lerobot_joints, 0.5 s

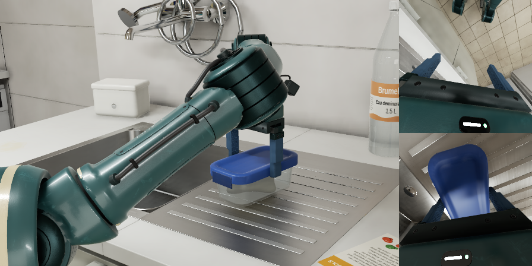R joints -19 121 9 72 -58 88 46, 415 -562 60, 0 -1 -100, -83 -56 0, 97. L joints 116 6 -70 84 -64 113 -92, 350 -31 181, 0 0 -100, 0 100 0, 110. Torso joints 261. Camera -537 -361 415, 95 -10 -29, -12 -99 -4
{"right_j1.pos": -19.4, "right_j2.pos": 121.4, "right_j3.pos": 9.2, "right_j4.pos": 72.4, "right_j5.pos": -58.3, "right_j6.pos": 87.6, "right_j7.pos": 45.9, "right_grip.pos": 88, "left_j1.pos": 116.4, "left_j2.pos": 5.6, "left_j3.pos": -70.5, "left_j4.pos": 83.9, "left_j5.pos": -64.0, "left_j6.pos": 112.6, "left_j7.pos": -91.7, "left_grip.pos": 100, "t1.pos": 260.5}

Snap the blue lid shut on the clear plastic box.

{"right_j1.pos": -18.7, "right_j2.pos": 122.0, "right_j3.pos": 9.2, "right_j4.pos": 72.1, "right_j5.pos": -57.9, "right_j6.pos": 88.4, "right_j7.pos": 45.9, "right_grip.pos": 79, "left_j1.pos": 116.5, "left_j2.pos": 5.6, "left_j3.pos": -70.4, "left_j4.pos": 83.9, "left_j5.pos": -63.9, "left_j6.pos": 112.7, "left_j7.pos": -91.7, "left_grip.pos": 100, "t1.pos": 260.0}
